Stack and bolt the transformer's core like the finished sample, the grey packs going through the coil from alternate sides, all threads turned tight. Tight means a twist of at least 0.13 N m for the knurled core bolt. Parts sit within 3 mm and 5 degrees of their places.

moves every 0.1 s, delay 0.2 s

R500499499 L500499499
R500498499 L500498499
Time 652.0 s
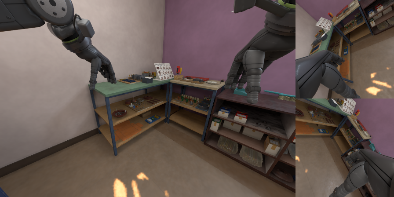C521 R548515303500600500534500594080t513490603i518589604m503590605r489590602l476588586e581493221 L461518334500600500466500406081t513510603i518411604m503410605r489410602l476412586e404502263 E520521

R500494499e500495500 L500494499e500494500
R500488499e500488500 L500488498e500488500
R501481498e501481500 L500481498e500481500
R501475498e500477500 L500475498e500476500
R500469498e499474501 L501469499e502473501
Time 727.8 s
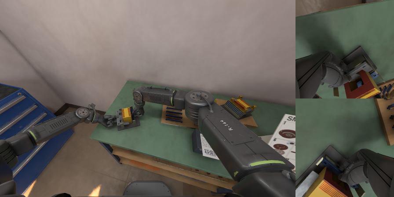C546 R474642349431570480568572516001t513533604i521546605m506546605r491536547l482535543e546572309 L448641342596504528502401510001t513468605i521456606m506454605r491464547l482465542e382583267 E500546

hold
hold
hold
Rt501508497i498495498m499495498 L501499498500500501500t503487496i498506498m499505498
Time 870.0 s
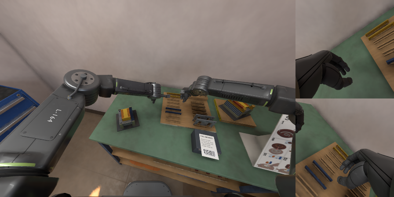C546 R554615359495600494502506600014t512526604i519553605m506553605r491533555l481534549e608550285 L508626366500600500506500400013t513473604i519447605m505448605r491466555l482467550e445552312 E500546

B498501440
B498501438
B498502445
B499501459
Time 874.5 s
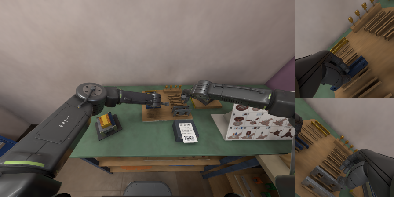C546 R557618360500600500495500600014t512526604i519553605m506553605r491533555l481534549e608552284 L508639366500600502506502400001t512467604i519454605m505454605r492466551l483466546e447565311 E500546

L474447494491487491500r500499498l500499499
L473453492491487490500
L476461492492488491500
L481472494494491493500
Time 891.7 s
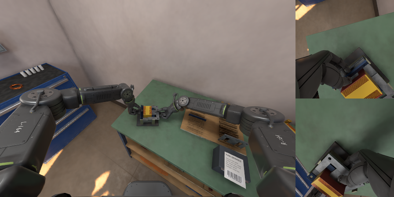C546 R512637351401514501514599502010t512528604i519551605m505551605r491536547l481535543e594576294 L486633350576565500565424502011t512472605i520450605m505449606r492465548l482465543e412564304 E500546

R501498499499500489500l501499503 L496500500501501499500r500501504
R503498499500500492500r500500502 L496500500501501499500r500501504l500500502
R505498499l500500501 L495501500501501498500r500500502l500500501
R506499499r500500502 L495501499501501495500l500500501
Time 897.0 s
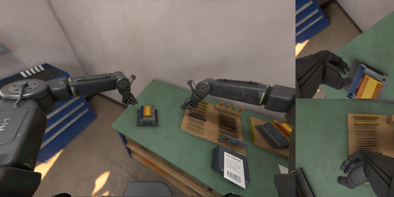C546 R553624350431570485563570535014t513526604i519553605m505553605r491534555l482533550e607550287 L478619356563576486567437460013t513474605i520448605m505448606r492466555l482468550e410554304 E500546

R529500495509485485500 L516485512510518510500
R527499495510485484500 L517486512510518510500
R525500496510485484500 L517487512510518510500
R522500496510486484500 L517489512510518510500e524490507
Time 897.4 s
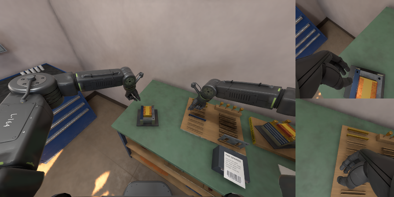C546 R567625349450585483566551555014t513526604i519553605m505553605r491534555l482533550e611548282 L483614360549586483561452437013t513474605i520448605m505448606r492466555l482468550e417551307 E500546

R520499496510486485500 L518490513510518510500
R518499496510485485500 L519492514510518510500
R516499496509485485500 L520494514509518510500
R513500496509486485500e507509490 L521497514509518510500
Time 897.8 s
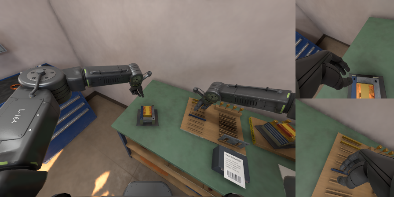C546 R575625348466593486564534570014t513526604i519553605m505553605r491534555l482533550e614548278 L488610364536592484552465422013t513474605i520448605m505448606r492466555l482468550e424547309 E500546

R511500497509487485500e507512490 L521501514509518510500
R508500497508489487500 L521505513509518509500
R507500498507491489500 L520507513509517509500
R504499498505493492500 L517509511508514507500
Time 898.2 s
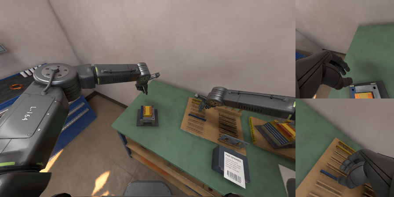C546 R581625347488599493553513584014t513526604i519553605m505553605r491534555l482533550e616550273 L496609370520597488535481408013t513474605i520448605m505448606r492466555l482468550e433546311 E500546

R502499498503495495500 L515509509506512506500
R501499498502497497500 L511508507505509504500
L507506504503506503500
L504503502502504502500
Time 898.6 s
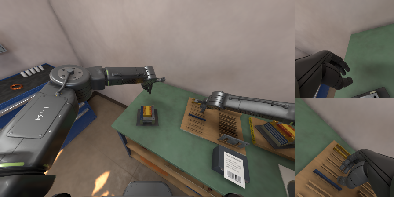C546 R584625347498600499547502588014t513526604i519553605m505553605r491534555l482533550e617552271 L501612375510599494521492403013t513474605i520448605m505448606r492466555l482468550e441548312 E500546

hold
hold
hold
hold
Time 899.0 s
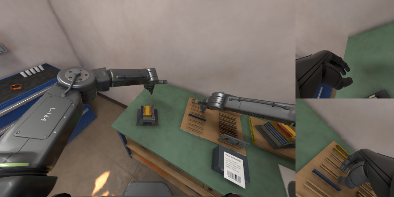C546 R584625347500600500545500589014t513526604i519553605m505553605r491534555l482533550e618552271 L504614377505600496514495401013t513474605i520448605m505448606r492466555l482468550e443550312 E500546

hold
hold
L498499499
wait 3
R499506499
R499514499501500499500
R499525499
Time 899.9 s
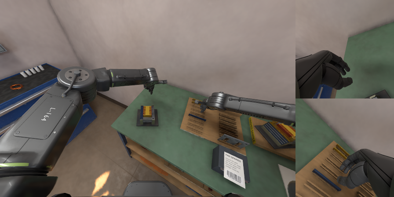C546 R584625347500600500545500589014t513526604i519553605m505553605r491534555l482533550e618552271 L504614377505600496513496401013t513474605i520448605m505448606r492466555l482468550e443550312 E500546

R500531499502500499500
R500534498502500499500
R499532498502500499500
R499526498e493508511
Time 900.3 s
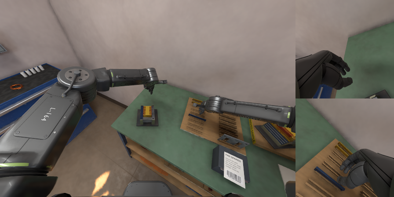C546 R584632347501600501545499589014t513526604i519553605m505553605r491534555l482533550e617554273 L504614377505600496513496401013t513474605i520448605m505448606r492466555l482468550e443550312 E500546

R499520498e494507509
R499515499e496505506 L498499498
R499512498e497506504
R499507499e497504504
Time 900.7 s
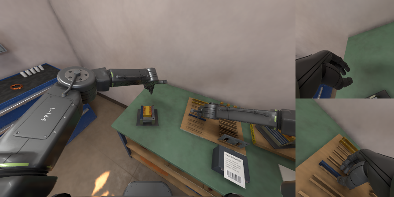C546 R584642347501600502545497589014t513526604i519553605m505553605r491534555l482533550e615558276 L504614377505600496513496401013t513474605i520448605m505448606r492466555l482468550e443550312 E500546

Re498501503
R499500499 L499500499
hold
hold
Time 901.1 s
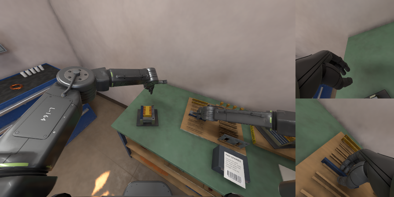C546 R584646347501600502545497589014t513526604i519553605m505553605r491534555l482533550e614559277 L504614377505600496513496401013t513474605i520448605m505448606r492466555l482468550e443550312 E500546

hold
Rt500504500i500497500m500496500
hold
Rt500504500i500496500m500496500
Rt500504500i500496500m500496500
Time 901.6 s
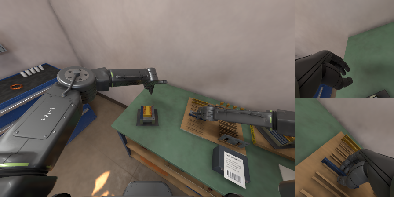C546 R584645347501600502545497589011t513528604i519551605m505551605r491534555l482533550e614559277 L504614377505600496513496401013t513474605i520448605m505448606r492466555l482468550e443550312 E500546

Rt500504500i500496500m500496500
Rt500504500i500496500m500495500
Rt500501500i500499500m500499500
Rt501506497i500498499m500498498l501500499
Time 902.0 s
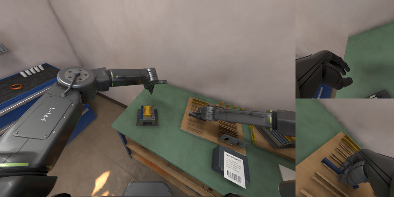C546 R584645347501600502545497589003t513531605i520547605m505547605r491534555l482533550e614559277 L504614377505600496513496401013t513474605i520448605m505448606r492466555l482468550e443550312 E500546

Rt501512495i499496498m499495497r500500497l500500498
Rt502515494i499494497m499493496l501500498
R499496499l501500498
R499490499r500500498l501500498
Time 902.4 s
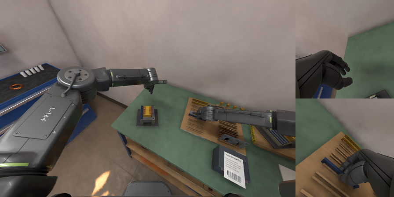C546 R584646347501600502545497589002t513532604i520547605m505547605r491534555l482533549e614559277 L504614377505600496513496401013t513474605i520448605m505448606r492466555l482468550e443550312 E500546

R499482499t501513495r500500498
R499475499r500500498l500500498
R495468496500502501500
R488463492498504504500r500500498l500500498
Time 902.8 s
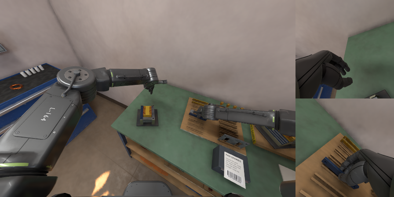C546 R584643347501600502545497589001t513533604i520547605m505546605r491534551l482533547e614558276 L504614377505600496513496401013t513474605i520448605m505448606r492466555l482468550e443550312 E500546

R478460486496508508500
R468460480494511511500e501485497
R459462477493513514500i498494498r500501498l500501499e498484503
R453464476492514515500
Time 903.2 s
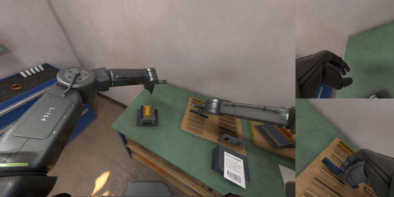C546 R580630344496600500550502587001t513533604i520547605m505546605r492534549l482533545e617555273 L504614377505600496513496401013t513474605i520448605m505448606r492466555l482468550e443550312 E500546

R450468479491513515500
R449473483491512515500
R451480488492511513500i499493497r500501499l500501499e486489521
R456486492492510511500e482487524
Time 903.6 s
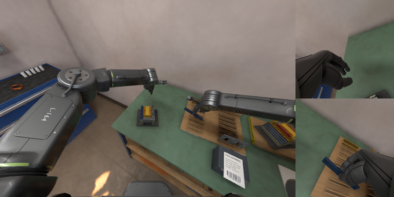C546 R564620337479597494561518577001t513533604i519547605m505546605r492535548l482534544e616550274 L504614377505600496513496401013t513474605i520448605m505448606r492466555l482468550e443550312 E500546

R464491495494508509500e483486521
R473495497495505507500
R483497498497503504500
R491498499
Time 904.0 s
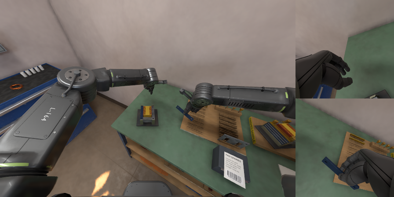C546 R550614334465593489566533568001t513533604i519547605m505546605r492535547l481535543e611546281 L504614377505600496513496401013t513474605i520448605m505448606r492466555l482468550e443550312 E500546

hold
hold
hold
B498498497
B493493487
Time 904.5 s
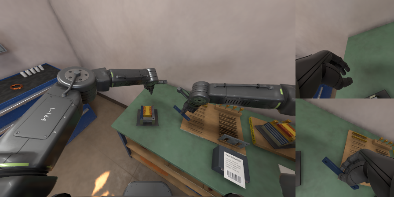C546 R547614334463592488566536566001t513533604i519547605m505546605r492535547l481535543e609545284 L504614377505600496513496401013t513474605i520448605m505448606r492466555l482468550e443550312 E500546

B484485472
B476477456
Rt500512496r500501500 B468470444
B463466434
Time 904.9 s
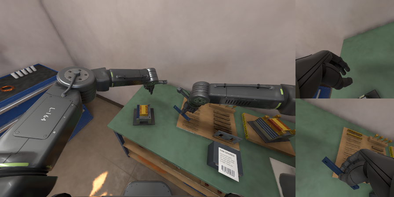C547 R548614333464592487566535566001t513533604i519547605m505546605r492535547l481535543e609545285 L505614376506600496513495401013t513474605i520448605m505448606r492466555l482468550e443549311 E500546

R502499498500500501500 B458463427
B456461424
B456461424
R498499498 B459463428
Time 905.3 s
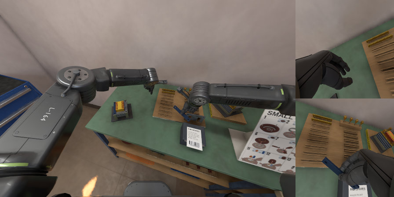C546 R547614334463592488566536566001t512533604i519547605m505546605r492536547l481535543e608545283 L504614376505600496513496401013t513474605i520448605m505448606r492466555l482468550e443549312 E500546

B463467434
B469471444
B476477456
B484484471
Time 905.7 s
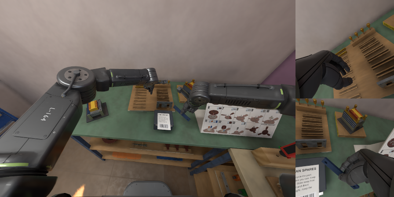C546 R546614334462592487566536566001t512533604i519547605m505546605r492536547l481535543e605545287 L503614376505600496514496401013t513474605i520448605m505448606r492466555l482468550e439550312 E500546

B492492485
hold
hold
hold
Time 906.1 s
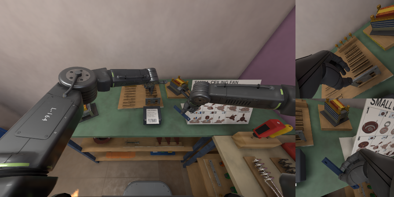C546 R547614335462592488566536566001t512533604i519547605m505546605r492536547l481535543e610546285 L504614378505600497513496401013t513474605i520448605m505448606r492466555l482468550e445550314 E500546

hold
hold
hold
hold
